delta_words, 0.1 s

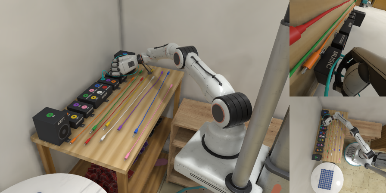R -213 719 1412, -80 36 49, -52 0 -85, 0, tips 24 60 155, 26 85 157, 9 64 87, -14 62 78, -31 60 71. Base. Camera 1620, 0 55 84, 100 -1 0

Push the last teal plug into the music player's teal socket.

R near 1 tipaway 0t503515491i503485492m500500500r500500500l501500500 B500500500
